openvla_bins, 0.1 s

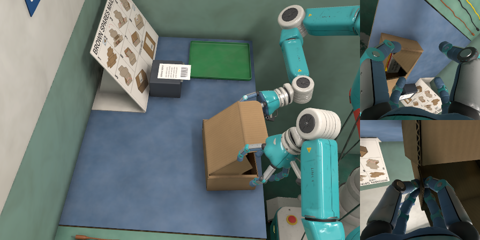R 183 -24 1223, -94 33 -5, 8 5 -100, 2, tips 0 -7 123, 8 0 123, 0 9 123, -8 0 122. L 193 120 987, -47 52 71, -29 67 -68, 82, tips 0 48 123, 47 0 123, 0 -47 123, -47 0 123. Base. Camera 1821, 0 -64 -77

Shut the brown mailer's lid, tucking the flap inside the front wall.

128 128 128 128 128 128 0 128 128 128 128 128 128 128 128 128 128 128 128 127 114 135 121 153 132 165 128 128 128 128 128 128 128 128 128 128 128 128 128 128 128
